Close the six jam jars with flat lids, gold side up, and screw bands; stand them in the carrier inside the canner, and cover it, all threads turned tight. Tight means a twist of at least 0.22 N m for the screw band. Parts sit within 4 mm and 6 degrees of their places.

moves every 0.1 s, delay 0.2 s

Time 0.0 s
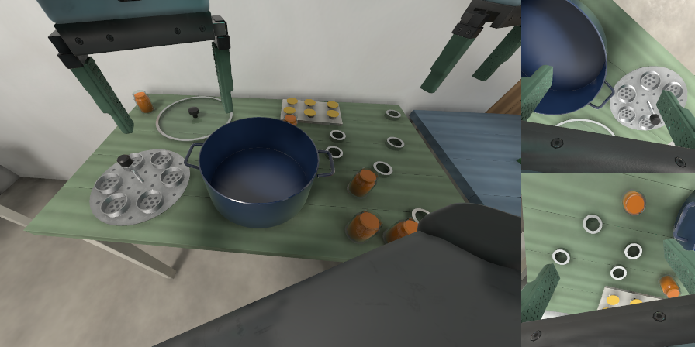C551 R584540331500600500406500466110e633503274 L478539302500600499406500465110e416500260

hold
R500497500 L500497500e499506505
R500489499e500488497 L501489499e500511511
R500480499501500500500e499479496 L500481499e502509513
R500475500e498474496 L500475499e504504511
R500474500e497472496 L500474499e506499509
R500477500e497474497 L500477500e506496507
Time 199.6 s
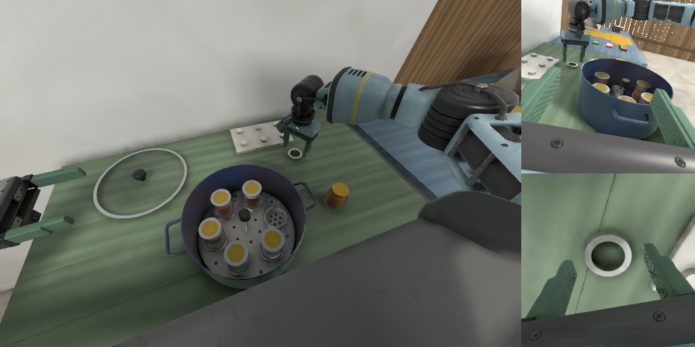C551 R534622373500600500423499563071e591552323 L422573296594500535535500406095e367562200

R501516502
R500511501
R500506500
hold
hold
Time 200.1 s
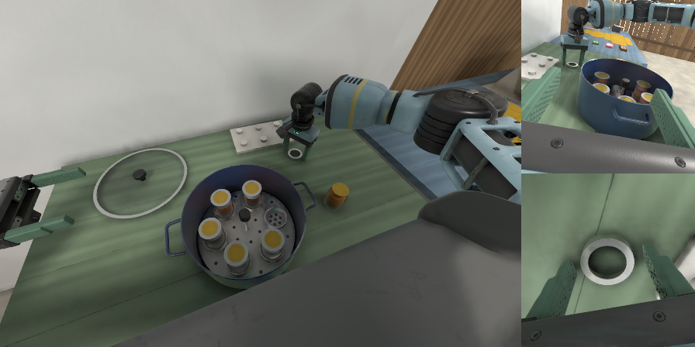C551 R535628374500600500423500563071e590555323 L422573296594500535535500406095e367562200

R500500500500500500469
hold
hold
hold
hold
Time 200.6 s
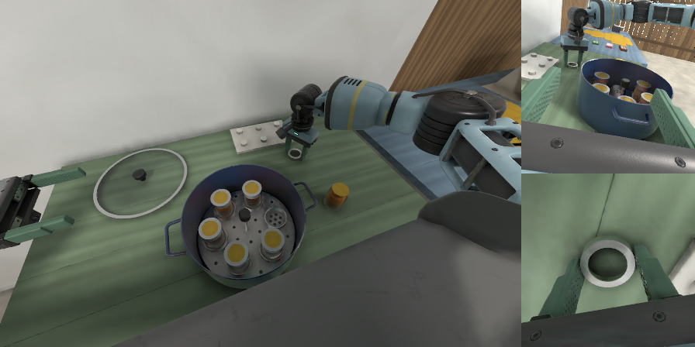C551 R535628374500600500423500563052e590555323 L422573296594500535535500406095e367562200

hold
R501490498500495500500
R503479493500488500500
R509471480500478500500
R516471467500469499500e534481488
R520472459500464499500
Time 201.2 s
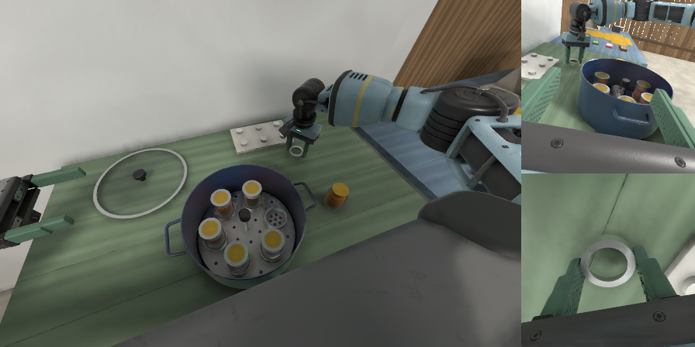C551 R537621370500600501413499548052e596551322 L422573296594500535535500406095e367562200

R521474454499462500500
R522476452499461500500
R522477452499461499500
R522479452499462499500
R522481453499463499500
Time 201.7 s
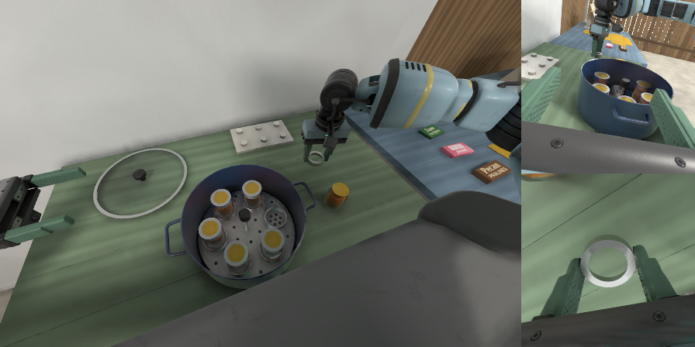C551 R548607346500600501402500481052e616545311 L422573296594500535535500406095e367562200

R520486458499467500500
R516492465499473500500
R511501476499481499500
R505506488500488499500
R502506496500494500500
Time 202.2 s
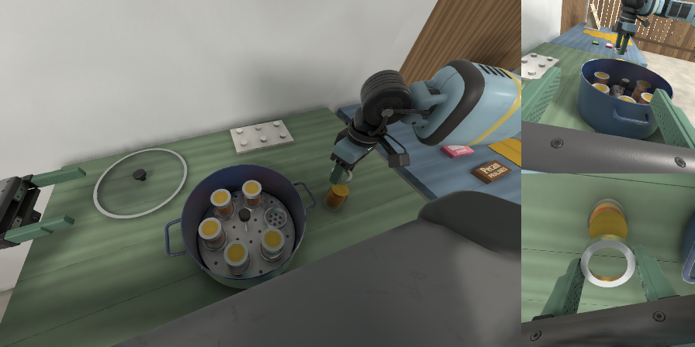C551 R557601326500600501426501432052e629544299 L422573296594500535535500406095e367562200

hold
hold
hold
R501508501494500500500e498498503
R502515502489500500500
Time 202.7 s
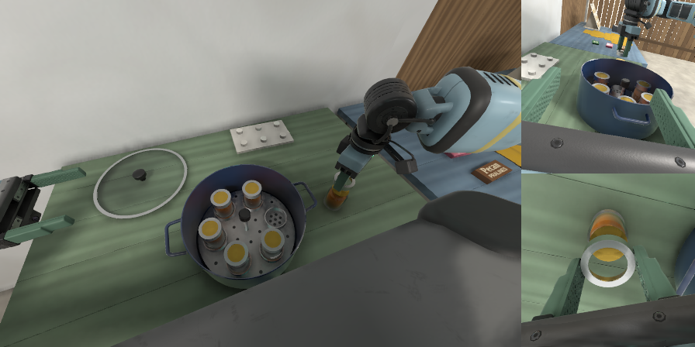C551 R557602325500600501430501428052e630544299 L422573296594500535535500406095e367562200

R501515503489500500500
R500511502491500500500
R500506499494500500500
R500503496
R500501494
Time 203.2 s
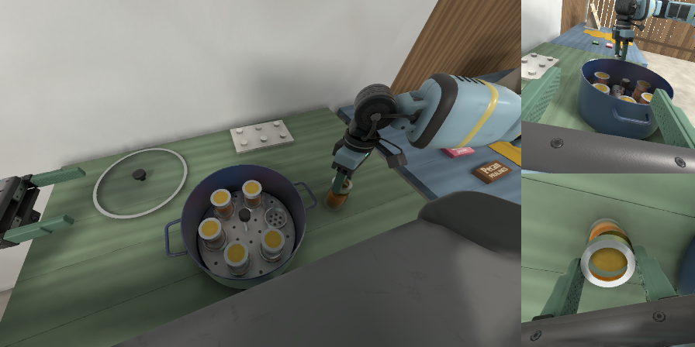C551 R558608326501599484430489429052e627545302 L422572296594500535535500406095e367562200

R500500494501500500500
R500501496503500500500
R500503498505500500500
R500504500508500500500
R500504501509500500500
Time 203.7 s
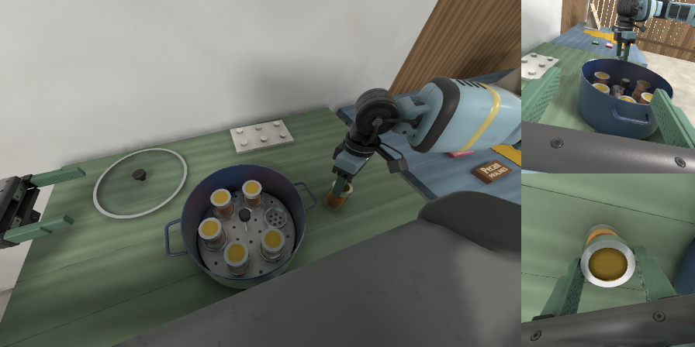C551 R558609323501599488430492429052e628545300 L422572296594500535535500406095e367562200

R500504501508500500500
R500503501506500500500
hold
hold
R500501501501500500500
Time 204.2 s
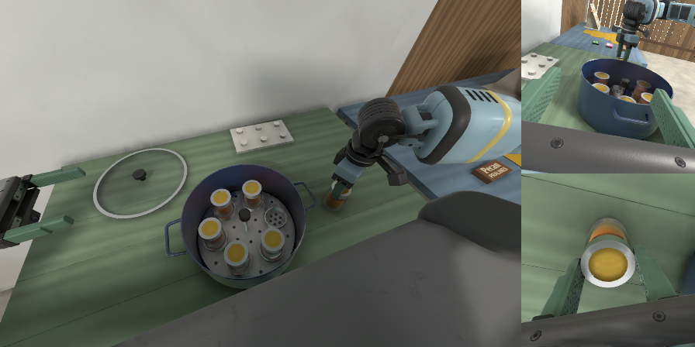C551 R558611324501600500430500428052e630546299 L422572296594500535535500406095e367562200

hold
hold
R500502501500523500500
R500503501500546500500
R500503500501555500500e500499500
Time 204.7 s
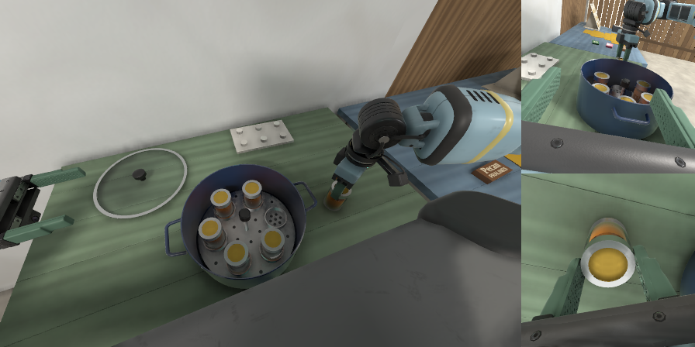C551 R558611324500600500422500438052e630546298 L422572296594500535535500406095e367562200

R500503500501556500500
R500504501500556500500
R500504500500556500500
R500504500500557500500
R500504500500557500500e499500501
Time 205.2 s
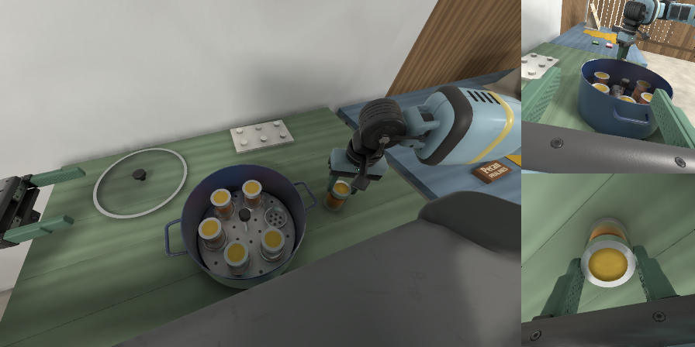C551 R558611324500600501406500534052e630546298 L422572296594500535535500406095e367562200

R500504500500556500500e499499501
R500504500500556500500e499500501
R500504501500556500500
R500504501500556500500
R500504500500556501500
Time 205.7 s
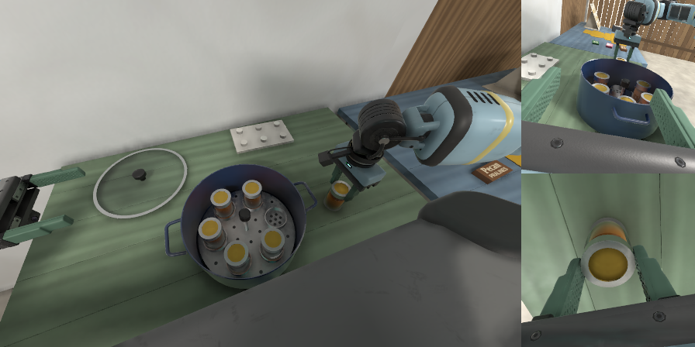C551 R558611324501600501482499598052e630546298 L422572296594500535535500406095e367562200

R500504500500556501500
R500504501500556500500e499499501
R500504501500556500500
R500504501500557500500
R500504501500557500500
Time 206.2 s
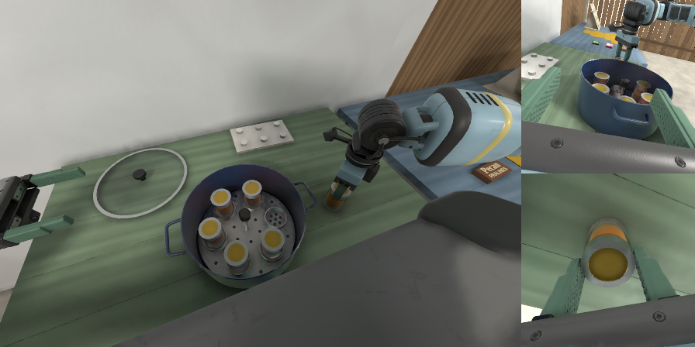C551 R558611324500600501575499566052e630547298 L422572296594500535535500406095e367562200

R500504501500556500500
R500504501500556500500e501500500
R500504501500556500500e501500500
R500504501500556500500
R500504501500556500500
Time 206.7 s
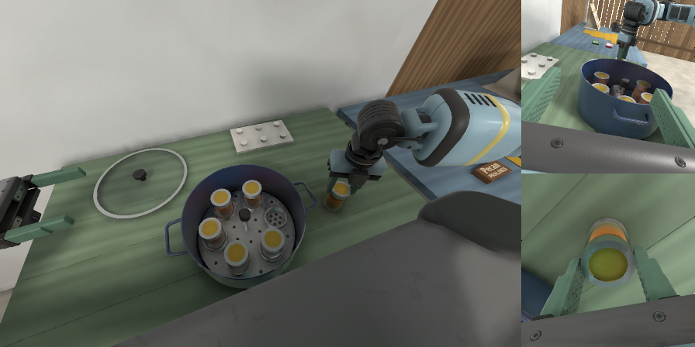C551 R558611324501600500595499469052e630547298 L422572296594500535535500406095e367562200

R500504501500556500500e501499500
R500504501501557500500
R500504501501553500500
R500504501500533500500
R500504501500512501500
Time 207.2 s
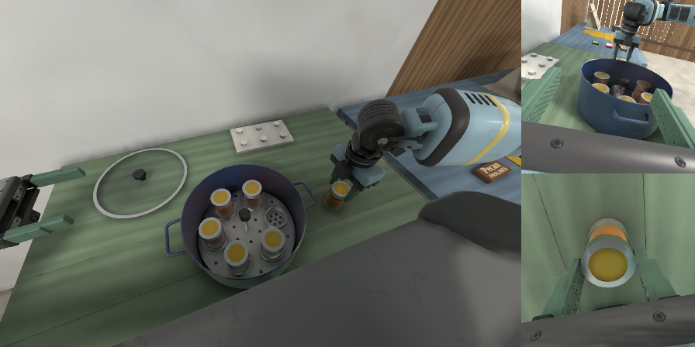C551 R558611324501600500524500403052e630548299 L422572296594500535535500406095e367562200

hold
R500504501500501500500
hold
hold
R500496500501496500500
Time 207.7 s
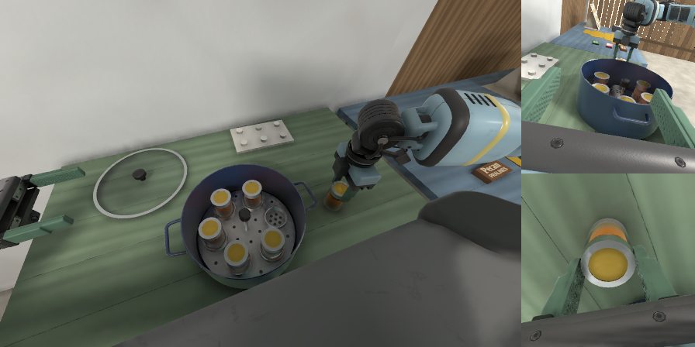C551 R558611324500600500513500401052e630548298 L422572296594500535535500406095e367562200

R500488500500490500500
R500477501500477500500
R499470500500463500500
R496466499500455500500e499489502
R493465499500452500500e494487506
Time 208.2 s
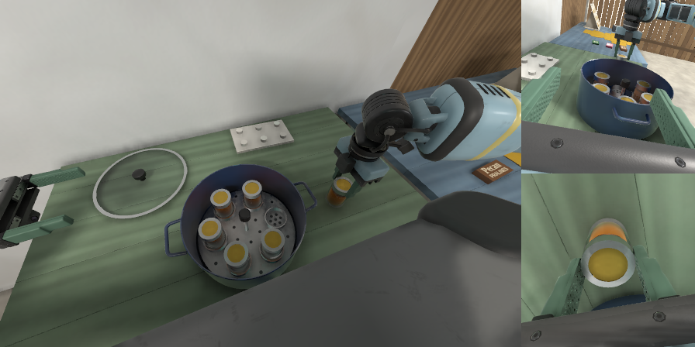C551 R558603324500600500545500411052e630546298 L422572296594500535535500406095e367562200

R490466499500451500500e493489508
R487468498500450500500e489489511 L502501500
R483470497500450500500 L513501501
R480472496500450500500 L528503503
R477476495500450500500 L544506506
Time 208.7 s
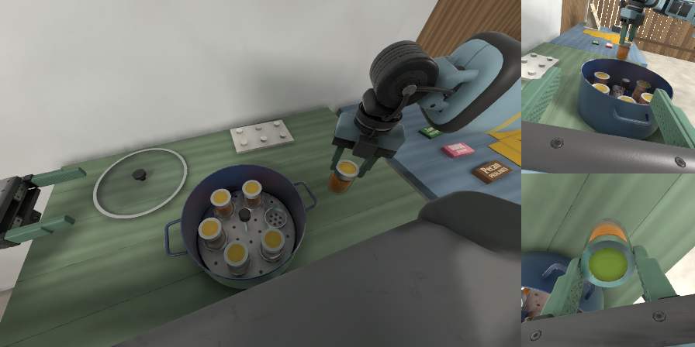C551 R552585323500600500598500482052e626540303 L425573296594500535535500406095e367562200

R474478495500451500500 L556507507
R472481495500451500500e475489519 L561507507
R470483494500450500500e472489519 L562507508e507514528
R468486494500450500500e470492519 L563506508e510514534
R467488494500451500500e468494518 L563506509e513514538
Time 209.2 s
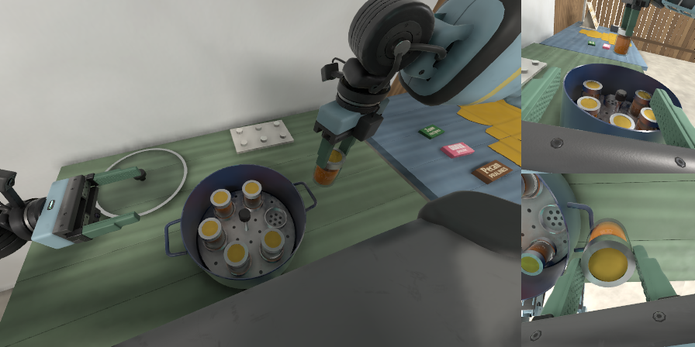C551 R537574320501600501573499568052e612535313 L454576299594499535535500406095e370569211

R467490494500451500500e466496517 L563506510
R467491494500451500500e467496515 L563506511
R467492493499450500500e467496513 L562504515
R467492493499451500500e468489510 L560502518
R468495494500453500500e469489508 L554501518500500501500
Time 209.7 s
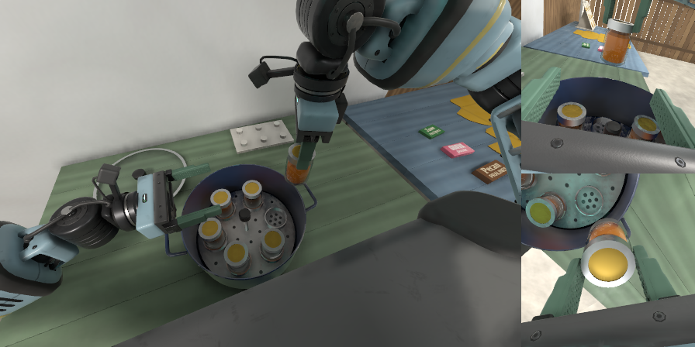C551 R519569316501600500489500599052e594532322 L488579306594499535535500406095e380576234

R471498494500456501500e471496507 L546502516
R478502495500465501500 L533500513
R487505497500477500500 L521500508
R494504499500488500500 L510499504
hold
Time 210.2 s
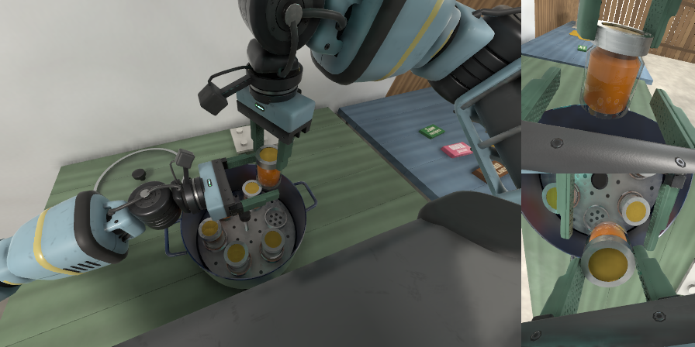C551 R506568313500600500428500569052e580530324 L509579313594500535535500406095e392576252

hold
hold
hold
L500500501500500500473
hold
hold
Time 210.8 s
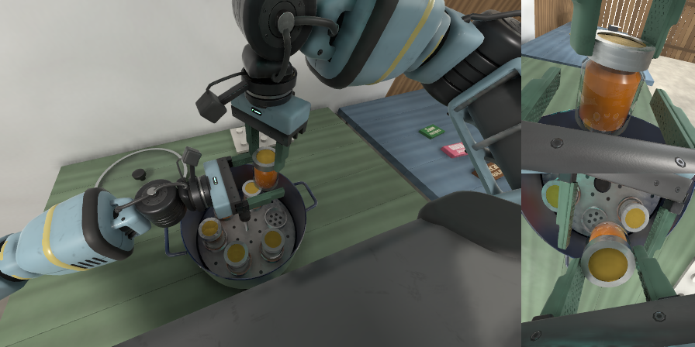C551 R506569313500600501425500566052e580531325 L510579313594500535535500406091e393576253

hold
L500500500500500500473
hold
hold
hold
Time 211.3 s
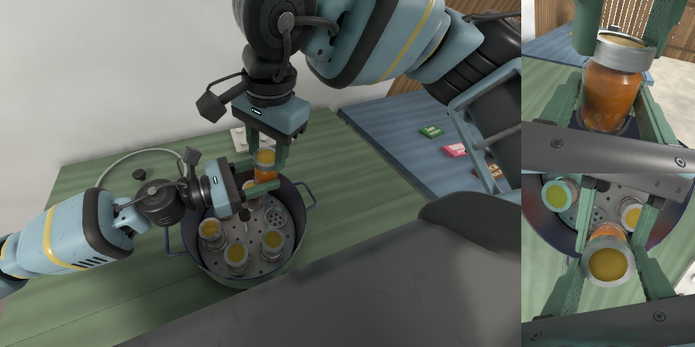C551 R506569313500600501425500566052e580531325 L510579313594500535535500406053e393576253

R500499500500503500500
R500499500500521500500
R500499500500539500500
R500499500500548500500e502492499
R500500499500549500500
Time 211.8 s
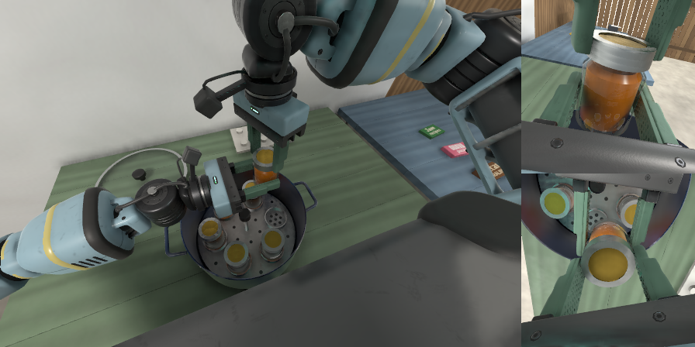C551 R506569313500600501448500585052e580530324 L510579313594500535535500406053e393576253

R500500499500549500500
R500500500500550500500e502489497
R500499500500550500500
R500499499500549500500
R500499500500549500500
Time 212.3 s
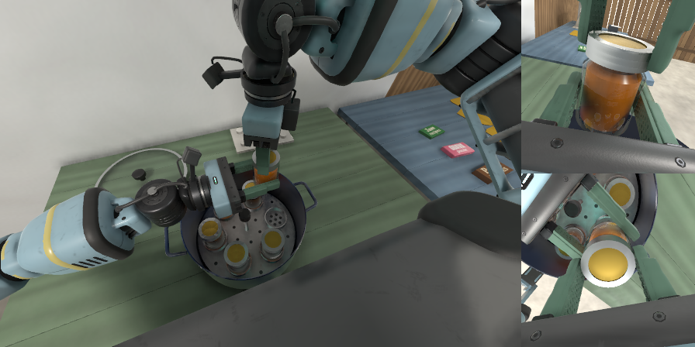C551 R506569313500600500537499593052e581525323 L510579313594500535535500406053e393576253

R500499500500550500500
R500500500500550500500
R500499499500549500500e502490497
R500499499500549500500
R500499500500550500500
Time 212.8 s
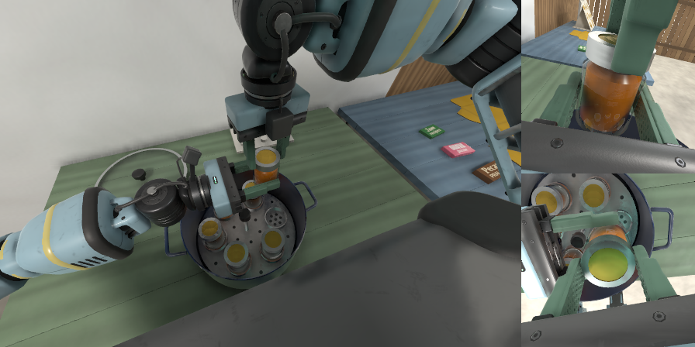C551 R506569313501600500596499527052e582521322 L510579313594500535535500406053e393576253

R500500500500550500500e501489496
R500499500500550500500
R501499500500551500500
R500500500500549500500
R500500500500532500500
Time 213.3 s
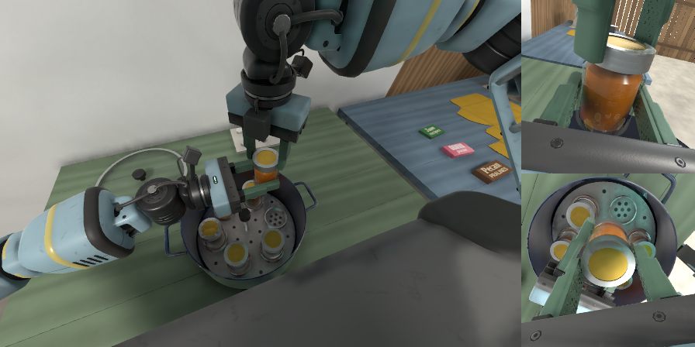C551 R506569313500600500580500440052e582516320 L510579313594500534534500406053e393576253

hold
hold
hold
L499500500500499500526
hold
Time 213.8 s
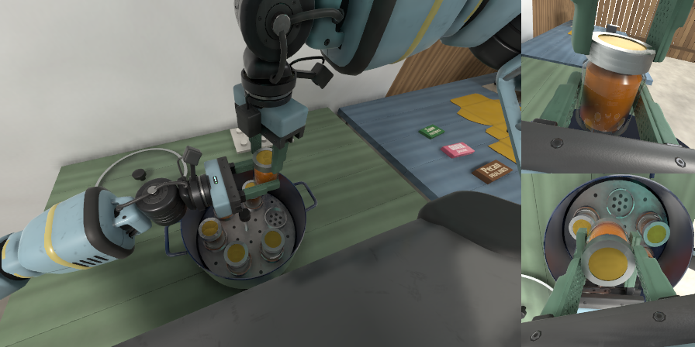C551 R506569313500600500561500421051e582515320 L510579313594500534534500406053e393576253

hold
hold
R503504498 L494499499500500500516
R509514496500498500500 L481497499
R515527493500497500500 L466495499
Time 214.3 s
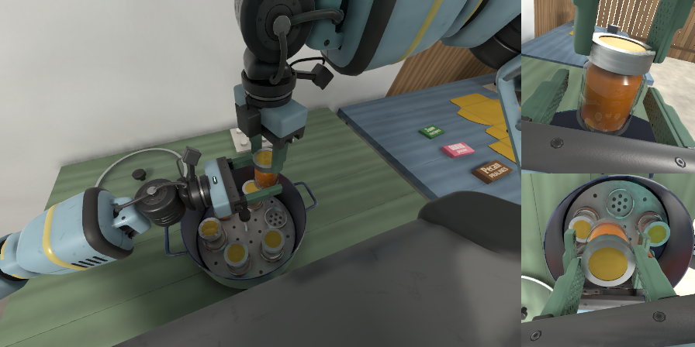C551 R506570313500600500561500420051e583515320 L509579313594500535535500406093e392576253

R519540491500496500500e517518502 L452493499
R516545492500496500500e513520503 L443492498
R508543495500497500500e504518504 L440491497
R502535498500498499500 L444492498
R500524499500498499500 L451493498
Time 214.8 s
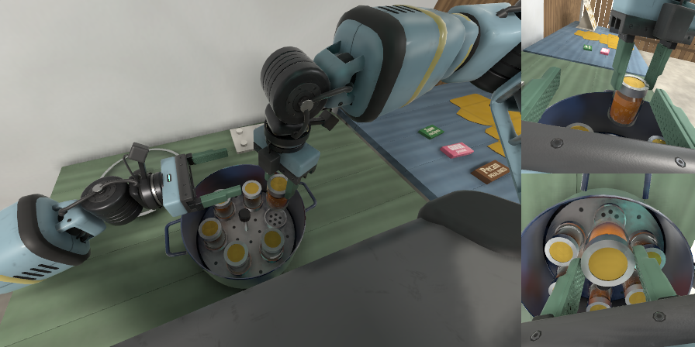C551 R513591310500600501565501424051e589525322 L483575312594501535535500406095e379573236

R500512500 L462493499
L474496499
L486498500
L494500500
L499500500
